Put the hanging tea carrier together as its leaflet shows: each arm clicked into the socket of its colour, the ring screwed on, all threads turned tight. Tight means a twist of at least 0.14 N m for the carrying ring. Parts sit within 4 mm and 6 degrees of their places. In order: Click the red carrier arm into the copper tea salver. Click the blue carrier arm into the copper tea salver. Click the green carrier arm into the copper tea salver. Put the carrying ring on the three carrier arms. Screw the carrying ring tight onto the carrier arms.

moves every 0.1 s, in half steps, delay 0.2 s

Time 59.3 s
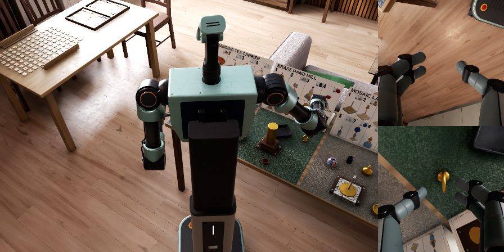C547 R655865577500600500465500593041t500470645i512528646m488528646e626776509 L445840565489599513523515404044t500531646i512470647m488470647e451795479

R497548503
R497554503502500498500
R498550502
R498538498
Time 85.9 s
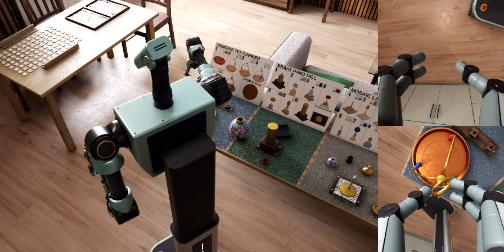C547 R495813640500600500600500503028t500477646i512522646m488521646e518764564 L376840489484599505569515429044t500531646i512470647m488470647e426795418

R495498493500384500500
R497496493500384500500
R498498491500384502500
R500498492500386502500
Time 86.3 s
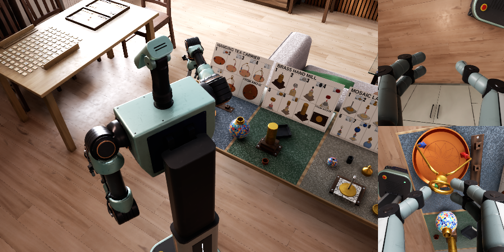C547 R494813639500600500554500584028t500477646i512522646m488521646e517764564 L376840489484599505569515429044t500531646i512470647m488470647e426795418

R502498490500384500500
R502498490500386500500
R502498492500386500500
R504496493500384500500
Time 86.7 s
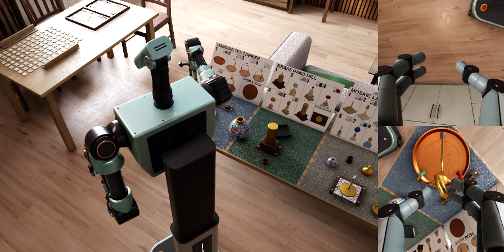C547 R494813638500600500472500596028t500477646i512522646m488521646e518765563 L376840489484599505569515429044t500531646i512470647m488470647e426795418

R506496493500384500500
R505498495500386502500
R505498495500386502500
R507498495500384500500
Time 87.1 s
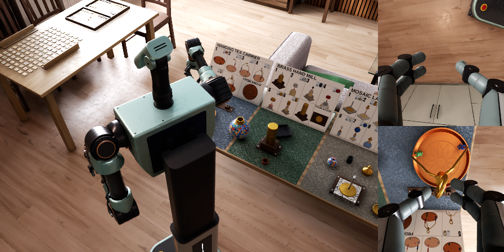C547 R495813637500600500409500541028t500477646i512522646m488521646e519766562 L376840489484599505569515429044t500531646i512470647m488470647e426795418

R507498497500382500500
R506498499500384500500
R504496501502388500500
R504496501502388500500
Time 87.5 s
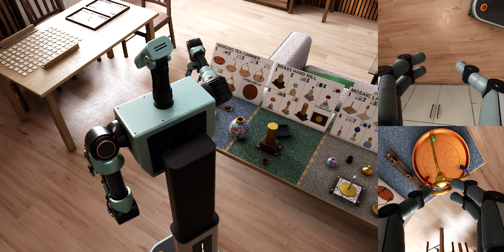C547 R496813637500600499410500456028t500477646i512522646m488521646e520766562 L376840489484599505569515429044t500531646i512470647m488470647e426795418

R503498503500390500500
R502498502500392500500
R500498502500420500500
R500498500500464500500
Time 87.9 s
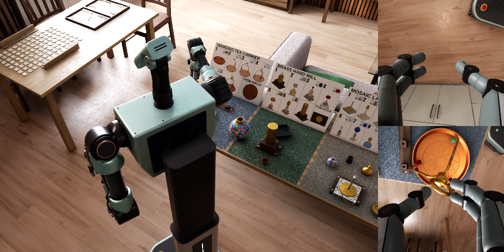C547 R497813638500600500472500404028t500477646i512522646m488521646e520766563 L376840489484599505569515429044t500531646i512470647m488470647e426795418

hold
hold
R499520494502522500500
R500540492502550500500
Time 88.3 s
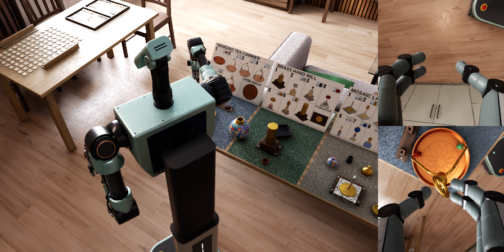C547 R497813639500600499498499400028t500477646i512522646m488521646e520765563 L376840489484599505569515429044t500531646i512470647m488470647e426795418

R498532491500580500500
R497510493500602500500
R495500493500610500500
R495498493500616500500
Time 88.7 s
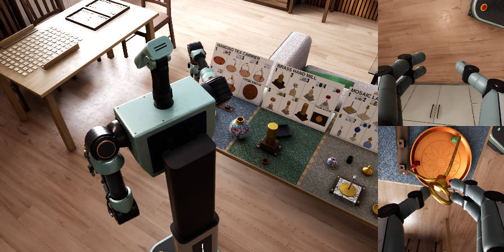C547 R497819638500600500463500407028t500476646i512522646m488522646e520767562 L376840489484599505569515429044t500531646i512470647m488470647e426795418

R495498495500616500500
R495498495500614500500
R495496497500616500500
R494498499498614500500t500501499
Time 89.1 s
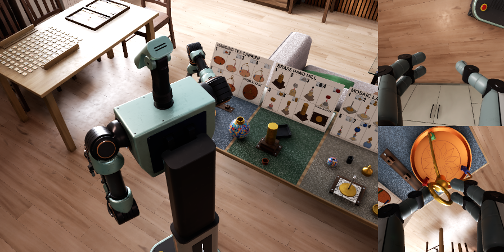C547 R496820637500600500403500476029t500476646i512522646m488522646e520768561 L376840489484599505569515429044t500531646i512470647m488470647e426795418

R494498499500612500500
R496496499500614500500
R496498501500612500500t500502500
R497498503500614500500
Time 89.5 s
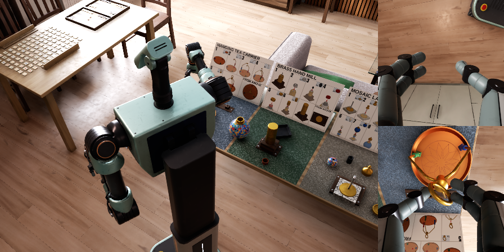C547 R495820637500600500418500558029t500476645i512522646m488522646e518767561 L376840489484599505569515429044t500531646i512470647m488470647e426795418

R498498502500612500500
R500498502500616500500
R501498504502614500500m500499500
R501496504502614498500
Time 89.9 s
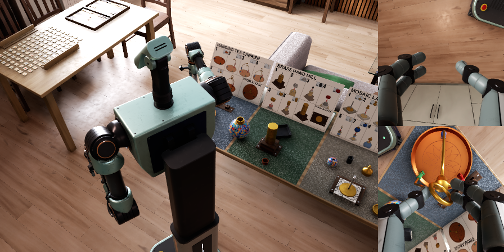C547 R494820638500600499480501598028t500477645i512522646m488522647e517766562 L376840489484599505569515429044t500531646i512470647m488470647e426795418

R503498503500614500500
R503498503500616500500
R507498506500612500500
R508498508500614500500
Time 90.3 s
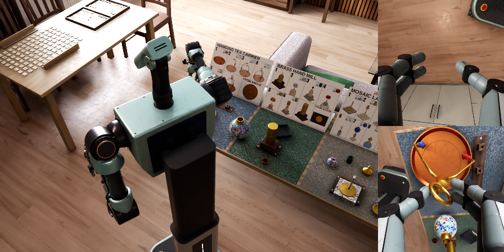C547 R494820640500600500569500572028t500477646i512522646m488522647e517765563 L376840488484599505569515429044t500531646i512470647m488470647e426795418

R514498509500616500500
R517498506500614498500
R521498497500612498500
R525496489500614500500
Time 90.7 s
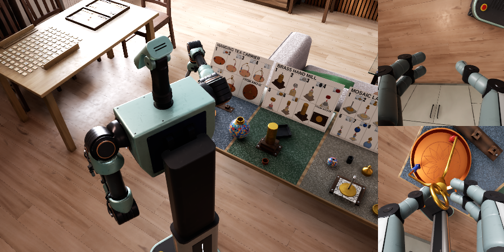C547 R496820642500600499600500495028t500477646i512522646m488522647e517763565 L376840488484599505569515429044t500531646i512470647m488470647e426795418

R523498481500614500500
R516496477500604500500
R503482488500550500500
R487468503500486500500
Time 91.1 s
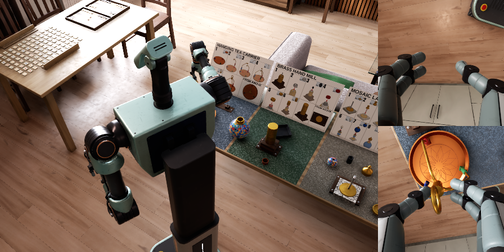C547 R501820640500600500562500422028t500477646i512522646m488522647e521765563 L376840489484599505569515429044t500531646i512470647m488470647e426795418

R471466502500434500500
R465474492500400500500t500499500
R477484491500386500500t500499500
R494492492500386500500
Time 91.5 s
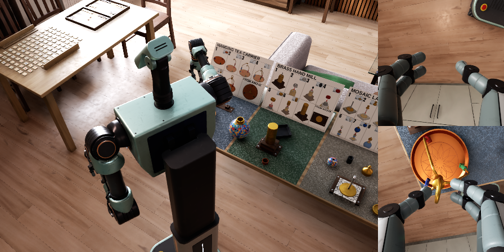C547 R497815639500600500576500435027t500478645i512522646m488522647e520765563 L376840489484599505569515429044t500531646i512470647m488470647e426795418

R501496496500388500500
R501498496500386500500
R500498498500388500500
R498498498500386500500
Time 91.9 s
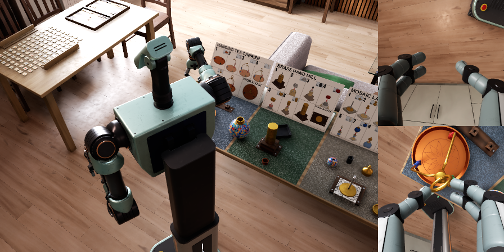C547 R496813639500600500599500514028t500477645i512522646m488522647e519765563 L376840489484599505569515429044t500531646i512470647m488470647e426795418

R498498498500390502500
R499498496500388502500
R503496497502388500500
R503498497502388500500
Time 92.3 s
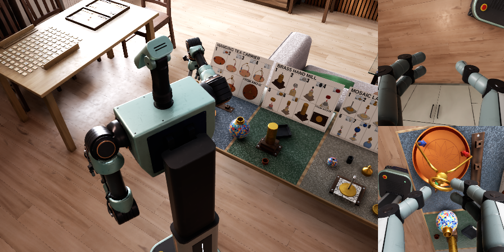C547 R495813639500600499555501583028t500477645i512522646m488522647e519765563 L376840489484599505569515429044t500531646i512470647m488470647e426795418

R500498498500388500500
R498498498500390500500
R498496498500406500500
R500496498500448500500
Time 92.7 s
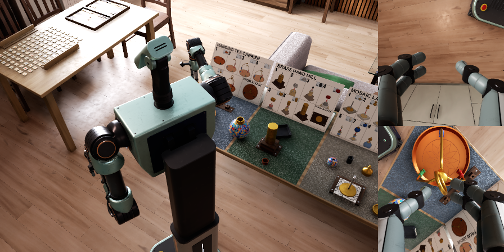C547 R496813639500600500485500599028t500477645i512522646m488522647e519765563 L376840489484599505569515429044t500531646i512470647m488470647e426795418

hold
R501498496500498500500
hold
R501508496500502500500t500505500i500496500m500495500
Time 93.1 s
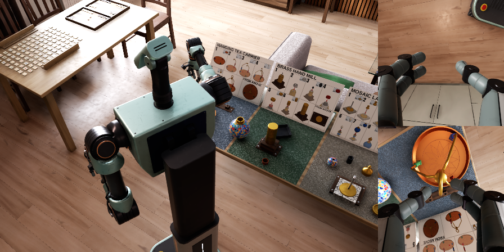C547 R496813639500600500444500583028t500477645i512522646m488522647e519765563 L376840489484599505569515429044t500531646i512470647m488470647e426795418

R501530496500508500500
R499546496500510500500t500505500i500496500m500495500
R499548496500506500500t500505500i500496500m500495500
R501538496t500505500i500496500m500495500
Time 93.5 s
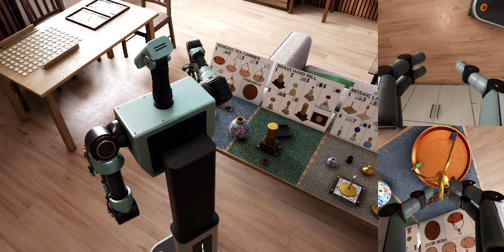C547 R496818638500600499447500585020t500481645i512519646m488518647e519766563 L376840489484599505569515429044t500531646i512470647m488470647e426795418

R501520496t500505500i500496500m500495500
R500504498t500505500i500496500m500495500
Rt500505500i500496500m500495500
Rt500500499i500496500m500499500
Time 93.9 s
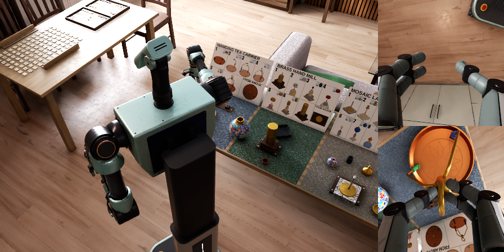C547 R496825638500600499448500586010t500486645i512515646m488513647e518767562 L376840489484599505569515429044t500531646i512470647m488470647e426795418

Rt500499499i500495500m500500499
R501502496t500499500i500495500
R501506496t500503499i500497499m500496499
R501506496500518500500t500516493i500488494m500486495
R501506496500558500500t500513494i500490495m500489496
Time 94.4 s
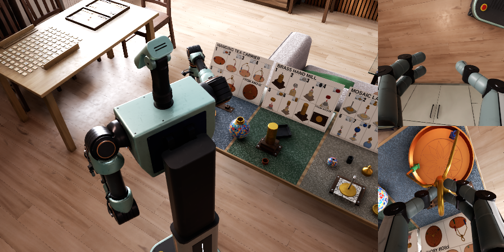C547 R496825639500600500448500586008t500487645i512511647m488512647e518767562 L376840489484599505569515429044t500531646i512470647m488470647e426795418

R501506496500592500500t500509497i500493497m500491497
R501506496498608500500t500509496i500492496
R501506496498608500500t500510496m500490496
R501506496498606500500t500511495i500491496m500489496
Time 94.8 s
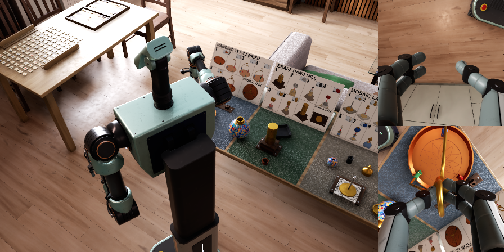C547 R495825639500600501485499599006t500488645i512511647m488511647e518767562 L376840488484599505569515429044t500531646i512470647m488470647e426795418

R501506496500606500500
R501506496500610500500t500513494i500489495m500488495
R501506494500604500500
R501506494498590500500t500514494i500489495m500486494
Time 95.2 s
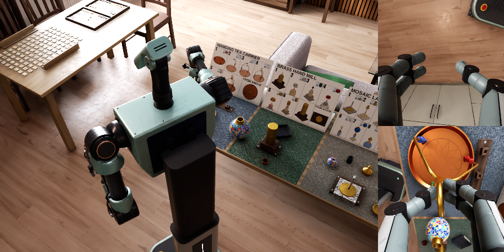C547 R495825639500600500560500580006t500488645i512511647m488512647e517767562 L376840488484599505569515429044t500531646i512470647m488470647e426795418

R502506492498578500500
R502504492498564500500t500515493i500489495m500484493
R502504492498548500500
R502504492498526500500t500516492i500488494m500481492
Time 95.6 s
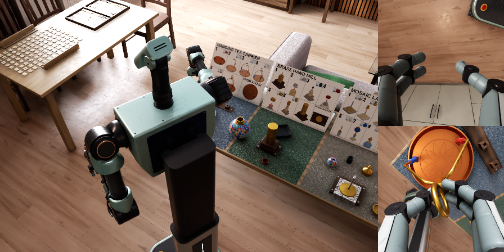C547 R495826639500600501597500525005t500489644i512509646m488513647e517767562 L376840489484599505569515429044t500531646i512470647m488470647e426795418

hold
Rt500518491i500487494m500480491
hold
R501504496500498500500t500512495i500491496m500487495
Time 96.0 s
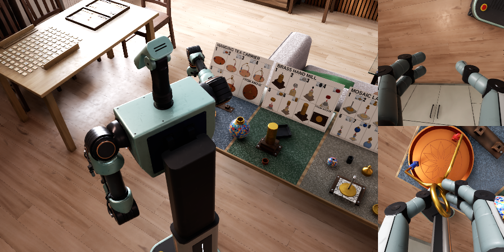C547 R495825638500600500600500504005t500489644i512509646m488514647e517767562 L376840488484599505569515429044t500531646i512470647m488470647e426795418

R501504496500488500500t500502499i500499499m500498499
R503502497498482500500t500499500i500501500m500501500
R502498498t500497500i500503500m500503500
R500496498500496500500t500496500i500504500m500504500
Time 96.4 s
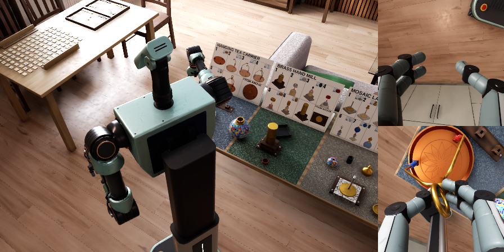C547 R495825638500600501599500511006t500489644i512510646m488514647e518767562 L376840488484599505569515429044t500531646i512470647m488470647e426795418

R500496498500490500500t500493500i500508500m500506499
R503490497500486500500t500483501i500516501m500513500
R501472496i500516500m500513499
R501448496
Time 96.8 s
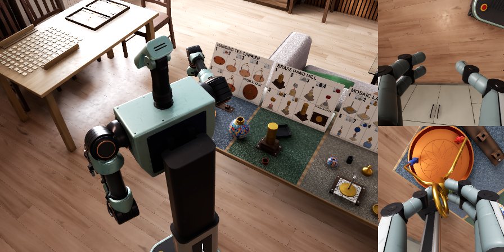C547 R496825639500600500598500518016t500483644i512515646m488519647e518767562 L376840489484599505569515429044t500531646i512470647m488470647e426795418

R500418498i500507500m500504500
R500412498t500498500
R500436498
R498460498500498500500
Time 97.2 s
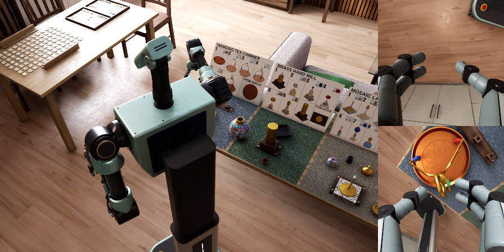C547 R496812639500600500598500520042t500470645i512529646m488530647e519766563 L376840489484599505569515429044t500531646i512470647m488470647e426795418

R501484496
hold
hold
hold
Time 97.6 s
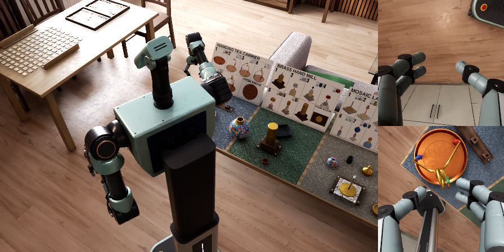C547 R496805638500600500598500521043t500469645i512530646m488530647e519764564 L376840489484599505569515429044t500531646i512470647m488470647e426795418

hold
R498498498
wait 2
R502490484506500501500
R505480470514500503500
R510472455521502505500
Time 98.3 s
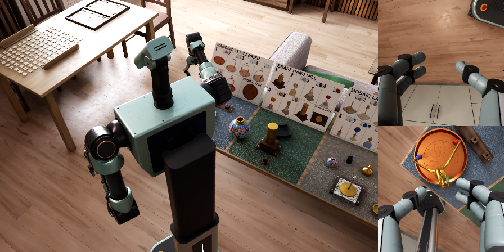C547 R496806639500600500598500521043t500469645i512530646m488530647e519764564 L376840489484599505569515429044t500531646i512470647m488470647e426795418

R512466445526500504500
R511462441528500504500
R511458435531500507500
R511458433531500507500
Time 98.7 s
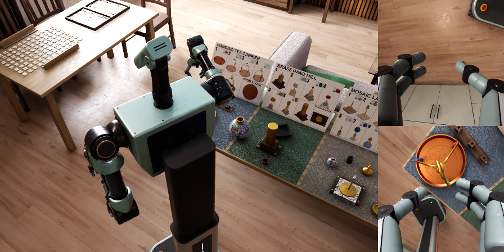C547 R497800631498599515598499521044t500469645i512530646m488530647e532772556 L376840489484599505569515429044t500531646i512470647m488470647e426795418

R508466446523500505500
R505476462518500504500
R502488480
R499496494
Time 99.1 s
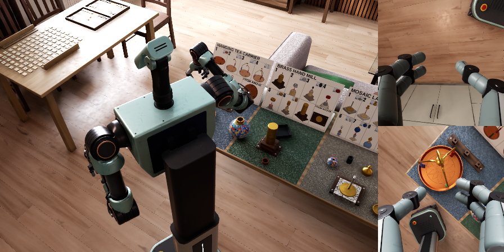C547 R499792618494593536598499520044t500469645i512530646m488530647e552773546 L376840488484599505569515429044t500531646i512470647m488470647e426795418

hold
hold
hold
hold
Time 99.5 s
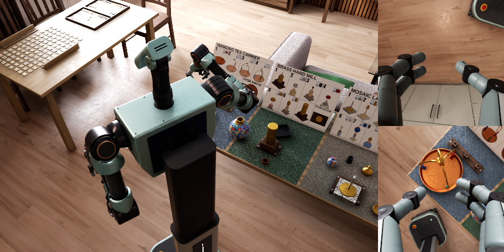C547 R499791616493591540598499520044t500469645i512530646m488530647e556772544 L376840489484599505569515429044t500531646i512470647m488470647e426795418

hold
hold
hold
hold
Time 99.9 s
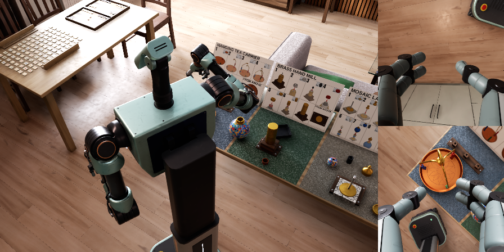C547 R500791616493591540598499520044t500469645i512530646m488530647e556772544 L376840489484599505569515429044t500531646i512470647m488470647e426795418

hold
hold
hold
hold
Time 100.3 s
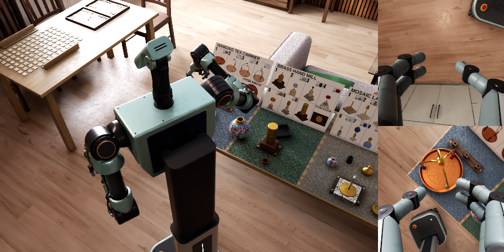C547 R499791616493592540598499520044t500469645i512530646m488530647e556772544 L376840489484599505569515429044t500531646i512470647m488470647e426795418

hold
hold
hold
hold
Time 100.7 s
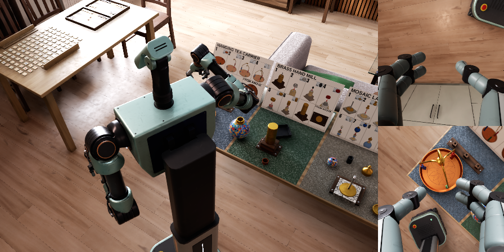C547 R500791616493591540598499520044t500469645i512530646m488530647e556772544 L376840489484599505569515429044t500531646i512470647m488470647e426795418

done
